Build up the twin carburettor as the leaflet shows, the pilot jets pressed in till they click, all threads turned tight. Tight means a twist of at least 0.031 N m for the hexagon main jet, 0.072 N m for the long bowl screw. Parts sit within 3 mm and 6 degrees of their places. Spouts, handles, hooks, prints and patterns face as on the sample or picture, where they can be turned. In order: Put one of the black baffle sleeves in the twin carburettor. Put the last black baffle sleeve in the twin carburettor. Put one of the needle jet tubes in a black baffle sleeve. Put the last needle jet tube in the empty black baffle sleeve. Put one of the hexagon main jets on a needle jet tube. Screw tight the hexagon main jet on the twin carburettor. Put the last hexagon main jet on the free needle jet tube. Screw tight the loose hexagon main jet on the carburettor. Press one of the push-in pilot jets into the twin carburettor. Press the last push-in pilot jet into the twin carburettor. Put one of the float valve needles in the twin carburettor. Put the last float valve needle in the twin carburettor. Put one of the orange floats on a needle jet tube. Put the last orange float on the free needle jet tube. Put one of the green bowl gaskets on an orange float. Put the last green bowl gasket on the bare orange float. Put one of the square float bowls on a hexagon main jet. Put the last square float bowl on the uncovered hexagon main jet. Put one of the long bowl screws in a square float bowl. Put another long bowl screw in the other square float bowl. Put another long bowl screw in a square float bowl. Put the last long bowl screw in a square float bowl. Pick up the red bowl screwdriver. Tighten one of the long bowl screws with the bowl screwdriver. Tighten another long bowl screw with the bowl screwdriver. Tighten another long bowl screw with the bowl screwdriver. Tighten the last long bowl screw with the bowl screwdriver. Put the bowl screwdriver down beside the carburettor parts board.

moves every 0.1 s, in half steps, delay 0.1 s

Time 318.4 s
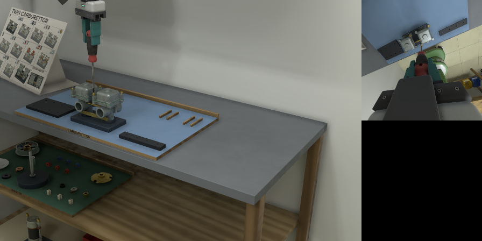C523 R434603637500600500582500443031e361556673

R500500500500382500500e491484502
R498500500500390500500
R498504500500430498500
R500510500500474498500
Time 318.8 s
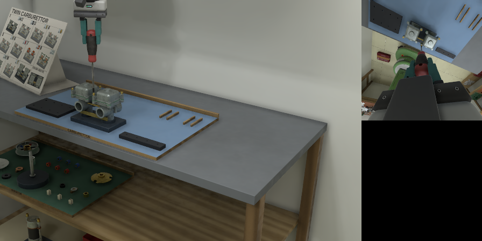C523 R434603637500600500598500519031e360555672

R500508500500496500500
hold
hold
R500502500500548500500
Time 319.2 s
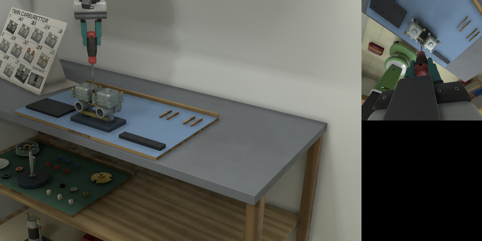C523 R434604637500600500597500524031e360556672

R500504500500596500500e502488500
R500504498500616500500
R500504498502618500500e504510501
R500504498502620500500
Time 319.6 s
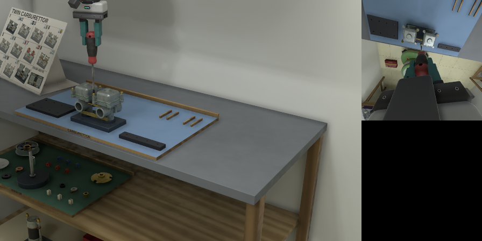C523 R434604637500600500592500461031e360555672

R500504498500620500500
R500504500500620500500
R500504498500620500500
R500504498500620500500
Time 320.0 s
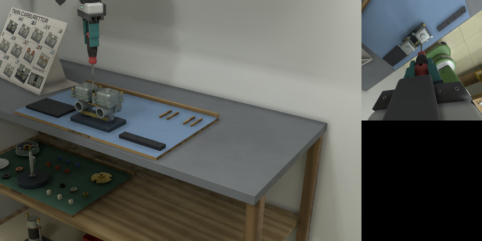C523 R434604637500600500531500405031e360555672

R500504498500620500500
R500504498500620500500
R498504500500620500500
R498504500500620500500e492514498
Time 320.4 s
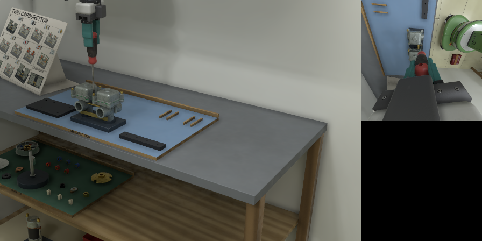C523 R434604637500600500440500420031e360554673

R498504500500620500500
R500504500500620500500
R500504500500620500500
R498504500500620500500
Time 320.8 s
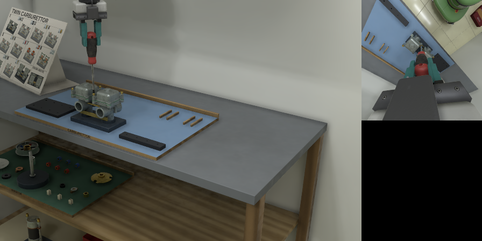C523 R434604637500600500401500483031e360554672

R498504500500620500500e497510497
R500504502498620500500
R500504502498620500500
R500504502500620500500
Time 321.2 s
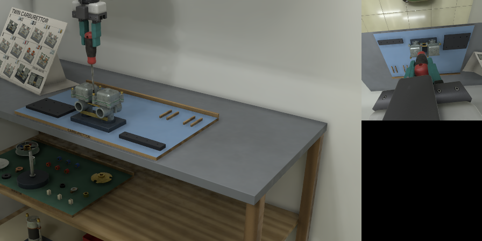C523 R434604637500600500423500563031e359555672

R500502500500612500500e500508498
R500498500500572500500
R500492500500522500500
R500492500500460500500
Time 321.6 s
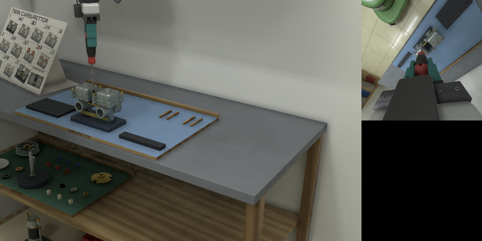C523 R434604637500600500474500597031e359555672

R500494498500410500500
R500498498500388500500e502492502
R500498498500384500500
R500500498500382500500e500498502
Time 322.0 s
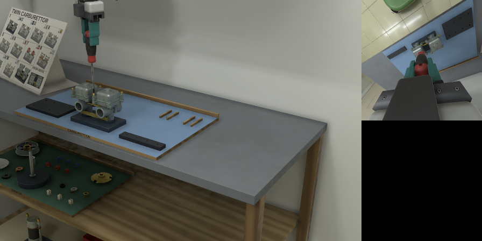C523 R434603637500600501416500555031e360555672

R500500498498382500500
R500500498500382500500
R500498498500382500500e504502501
R502498498500382500500e499484504
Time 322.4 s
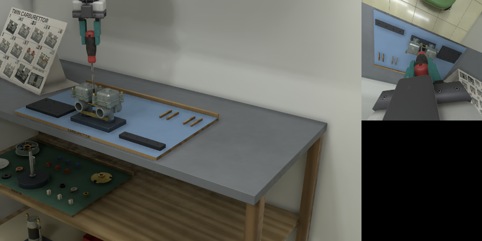C523 R434603637500600500402500483031e360556672

R502498500500382500500
R502500500500382500500
R502500500500384500500e502506500
R500498500500384500500
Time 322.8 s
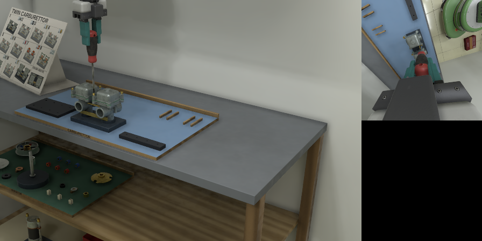C523 R434603637500600500458500409031e360556672

R500498500500382500500
R502500500500382500500e502492502
R502500502500382500500e502480502
R500498502500382500500
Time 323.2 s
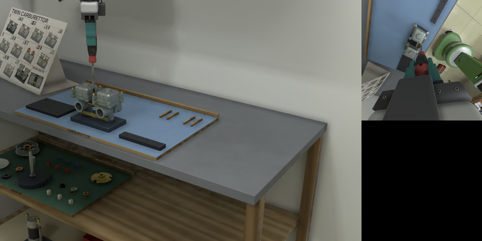C523 R434603637500600501541501409031e361554673

R500498500498382500500
R500500500498382500500
R500500500500382500500e498504500
R498498502502382500500e496488501
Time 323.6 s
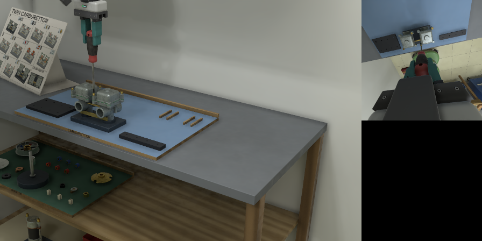C523 R434603637500600500592500461031e360556672

R498500502500390500500e496482499
R498506500500430500500
R500510498500474500500
R500506500500496500500
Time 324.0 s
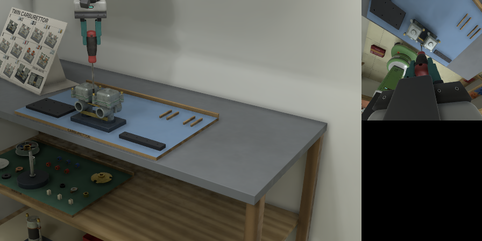C523 R434604637500600500597500523031e360555672

hold
hold
hold
R500504498500548500500
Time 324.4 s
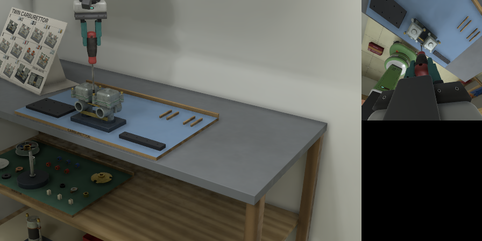C523 R434604638500600500597500524031e360555672

R500504498500596500500
R500504498500618500500e504510499
R500504498500620500500
R500504498500620500500
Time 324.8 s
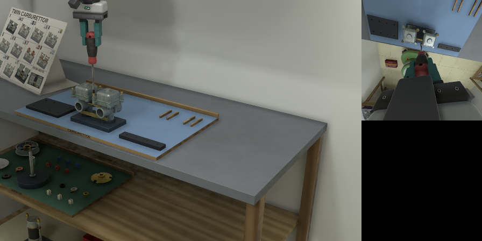C523 R434604637500600500587500451031e360555672

R500504498500620500500
R500504498500620500500
R500504498500620500500e500506500
R500504498500620500500
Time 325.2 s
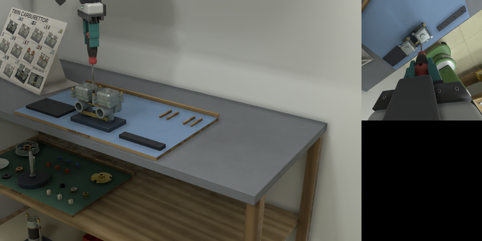C523 R434604637500600500531500405031e360555672

R500504498500620500500
R500504498500620500500
R498504500500620500500e498508498
R498504500500620500500
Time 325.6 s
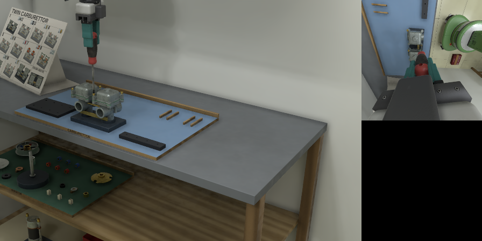C523 R434604637500600500448500414031e360555673

R498504500500614500500
R500504500500588500500
R500504500500560500500
R500504500498546500500
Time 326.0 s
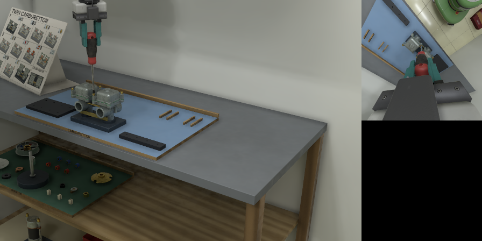C523 R434604637500600501404500472031e360555672

R500504500500542500500
R500504500500540500500
R500504500500546500500e500510498
R500504500498572500500
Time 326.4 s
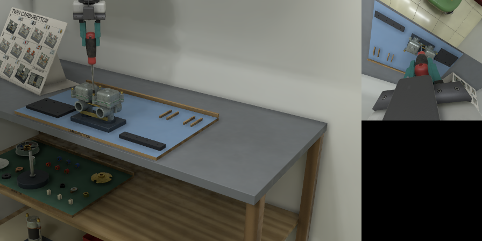C523 R434604637500600501400500502031e360555672

R500504502498602500500
R500504500500616500500
R500504500500620500500
R500504500500620500500e498512498
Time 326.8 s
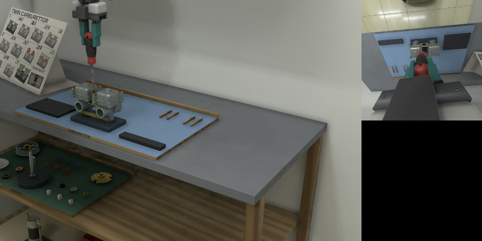C523 R434604637500600501423500563031e360554672

R500502502498612500500
R500498502498572500500
R500492500500522500500
R500490498500460500500
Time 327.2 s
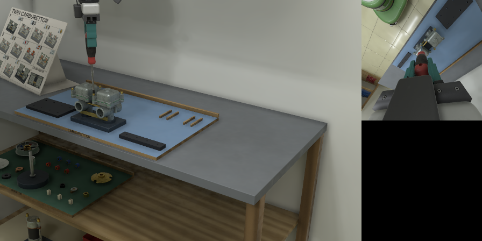C523 R434604637501600500475500597031e359555672

R500494498500410500500
R500500498500386500500
R500500498500382500500e504496501
R500498498500382500500e502484502
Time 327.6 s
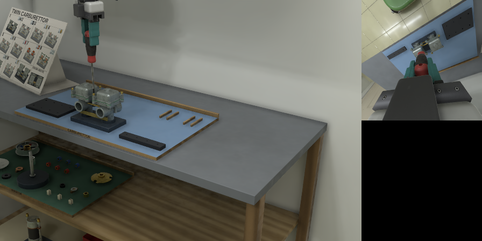C523 R434603637500600500422500563031e360556672

R500498498500384500500
R500500498500384500500e504500501
R502500498500382500500
R502498500500382500500
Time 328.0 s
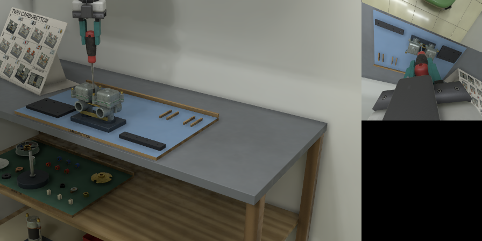C523 R434603637500600500404500472031e360555672

R502500500500382500500e500498502
R500500500500382500500e498488502
R500498500500382500500
R502498500500382500500e500500502
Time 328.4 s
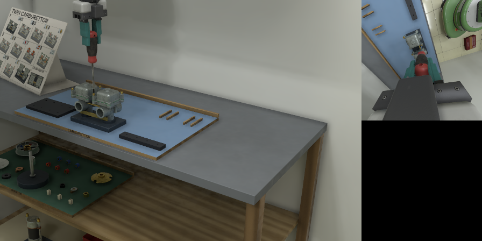C523 R434603637500600500449500414031e360555673

R502500500500382500500
R502500500500382500500
R500498500500382500500e500500500
R500498500500382500500e498488502
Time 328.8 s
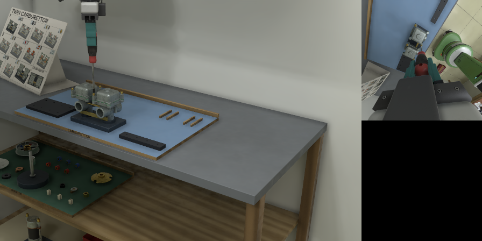C523 R434603637500600500531500405031e361556673

R500498502500384500500
R500500502500384500500e496504499
R500500500500382500500
R498500500500382500500
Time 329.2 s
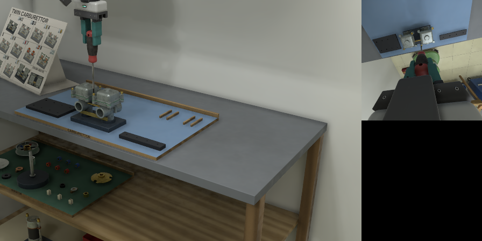C523 R434603637500600500596500471031e361555672

R498500500500390498500e495506497
R498504500500430498500e497492497
R500510500500472500500e496486501
hold
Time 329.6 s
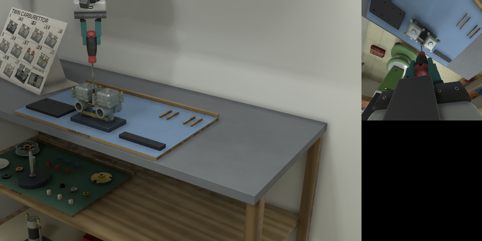C523 R434604637500600500597500524031e360555672

hold
hold
R500504500500548500500
R500504500500596500500e500514498
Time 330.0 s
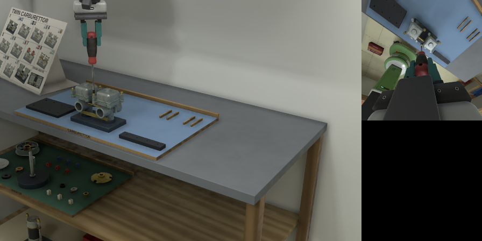C523 R434604637500600500598500521031e360554672

R500504498500618500500
R500504498500620500500
R500504498500620500500
R500504498500620500500
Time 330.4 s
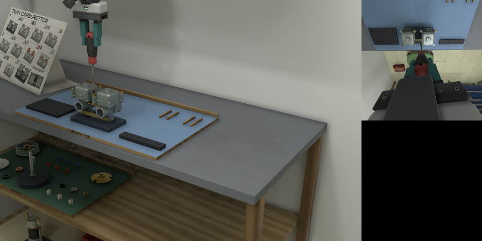C523 R434604637500600500575500434031e360555672

R500504498500620500500
R500504498500620500500
R500504498500620500500
R500504498500622500500
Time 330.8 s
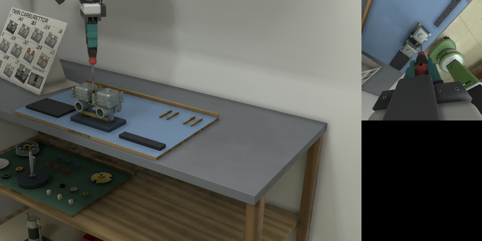C523 R434604637500600500510500401031e360554673

R498504498500622500500e500516498
R498504498500620498500
R498504500500620500500
R500504500500620500500
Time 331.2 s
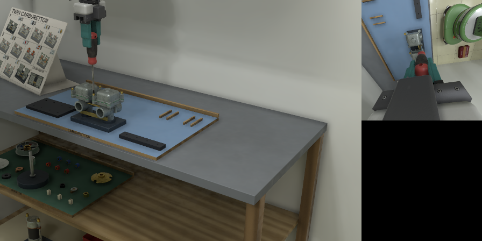C523 R434604637500600500424500436031e360555672

R500504500500620500500
R500504500500620500500e496508499
R500504500500620500500
R500504502498620500500
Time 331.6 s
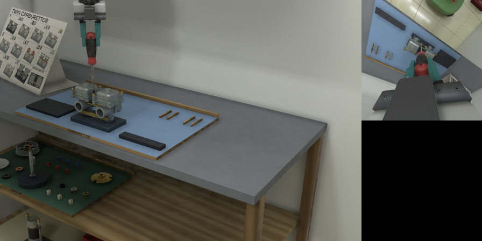C523 R434604637500600501401500515031e360555672

R500504502498620500500
R498504500500620500500e497510497
R500504500500620500500
R500502502500612500500
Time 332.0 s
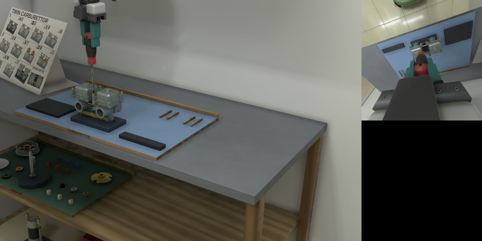C523 R434604637500600501447500585031e359555672

R500498500498574500500
R500492500500522500500e504510499
R500490498500458500500e504500501
R500496498500410500500e500494502
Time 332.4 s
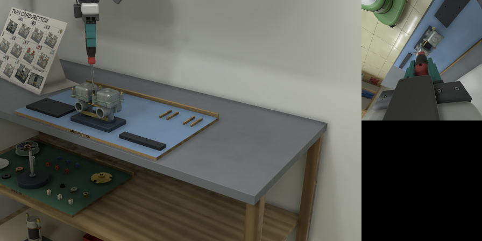C523 R434603637500600500463500593031e360555672

R498498498500388500500
R500500498500384500500
R500500498500382500500e502508500
R500500498500382500500e502490502
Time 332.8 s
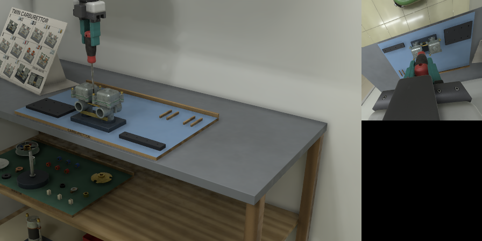C523 R434603637500600500411500546031e360556672

R500498498500382500500e502486502
R502498500500382500500
R502498500500382500500e504504501
R502500498500384500500
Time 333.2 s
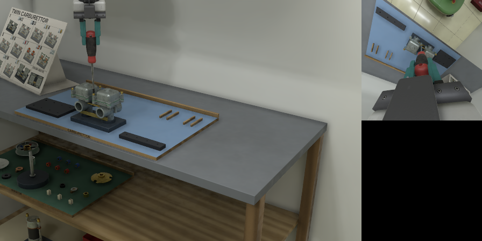C523 R434603637500600500407500462031e360555672

R502500498500384500500
R502500500500382500500e500494502
R500498502500382500500e498482502
R500498500500382500500
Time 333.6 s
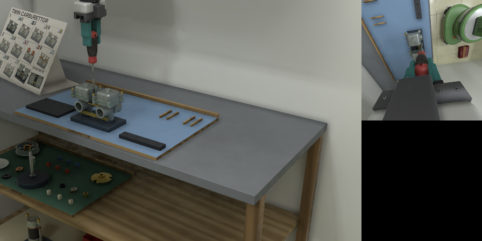C523 R434603637500600500467500405031e361554673

R502498500500382500500
R502500500500382500500e500510500
R500500500500382500500
R498500502500382500500e496490499
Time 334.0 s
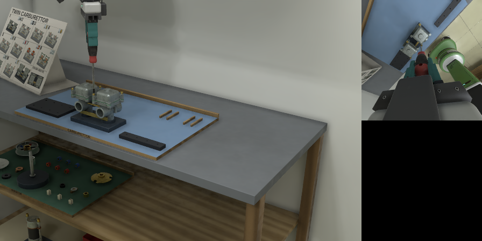C523 R434603637500600500550500414031e361556672

R500498502500382500500e496484501
R500498502500382500500
R500498500500382498500
R498500500500390498500e495506497
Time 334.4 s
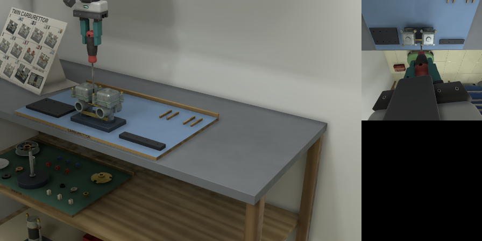C523 R434603637500600500598500482031e360556672

R498506500500430500500e496494499
R500510500e498488502
R500508500500496500500e496490501
hold
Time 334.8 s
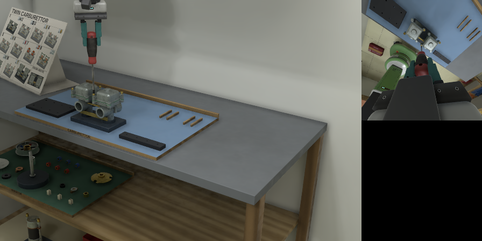C523 R434604637500600500597500523031e360554672

hold
hold
R500504500500548500500e505516497
R502504500500596500500
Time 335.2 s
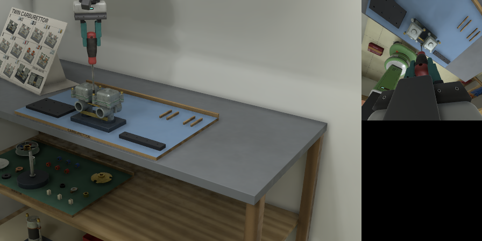C523 R434604637500600500600500501031e359555672

R502504498500618500500
R500504498500618500500
R500504498500620500500e502506500
R500504498500620500500
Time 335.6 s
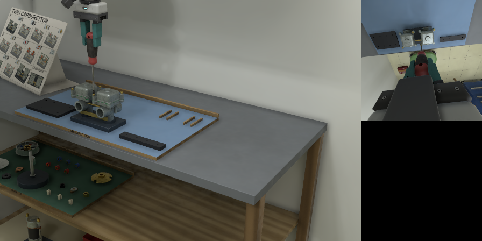C523 R434605637500600500575500434031e360555672

R500504498500620500500
R500504498500620500500
R500504498500620500500
R498504498500620500500e498506500
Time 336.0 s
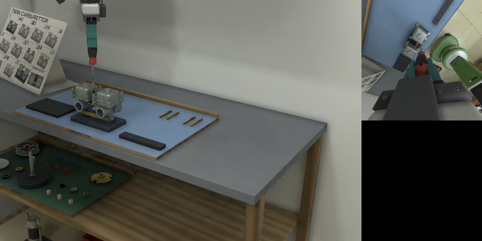C523 R434605637500600500488500401031e360554673

R498504498500620498500
R498504498500616498500
R500504500500590500500
R500504500500560500500
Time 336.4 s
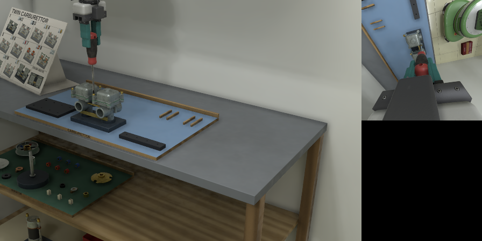C523 R434605637500600500426500432031e360554673

R500504500500544500500
R500504500500540500500e500512498
R500504500500540500500
R500504500500546500500
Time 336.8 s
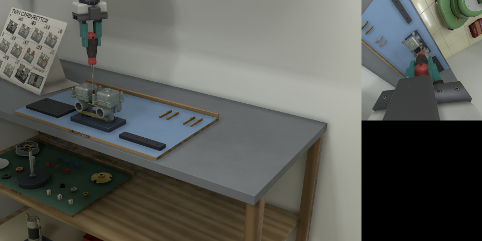C523 R434605637500600500412500453031e360555672

R500504500500572500500
R500504500500602500500
R498504500500616500500
R498504500498620500500e493514496
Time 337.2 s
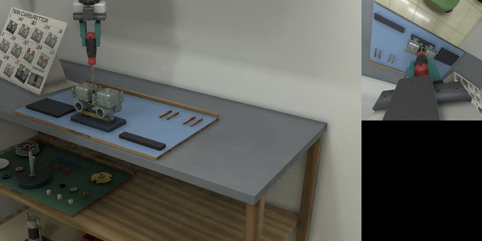C523 R434605637500600501401500515031e360554672

R500504502498620500500
R500504502500614500500
R500504500500588500500
R500504500500560500500
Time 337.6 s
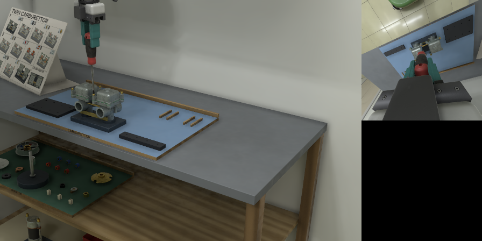C523 R434605637500600501443500582031e359555672

R500504500500546500500
R500504500500542500500
R500504500500540500500e500512498
R500502500500538500500
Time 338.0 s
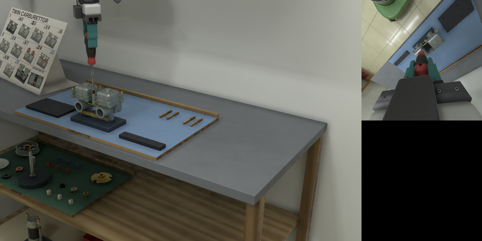C523 R434605637500600501466500594031e359555672

R500498500498524500500
R500492500498502500500
R500490498500456500500
R500494498500410502500
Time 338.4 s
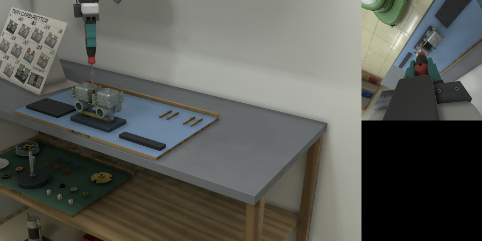C523 R434603637500600500455500589031e359555672

R500500498500388500500e500494502
R500500498500384500500
R500498498500382500500
R500500498500382500500e502506500
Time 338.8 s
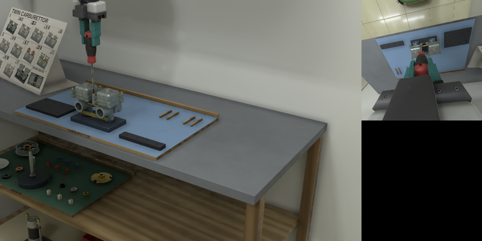C523 R434604637500600500406500535031e360556672

R500500500500382500500
R500498498500382500500e500492502
R502498498500382500500e503486503
R502500500500384500500
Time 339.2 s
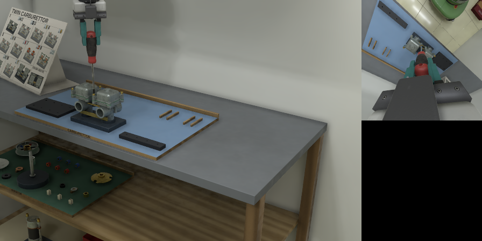C523 R434603637500600500412500452031e360555672

R502500500500382500500
R502498500500382500500e504508501
R502498500500382500500e504500501
R500500500500382500500e500486502
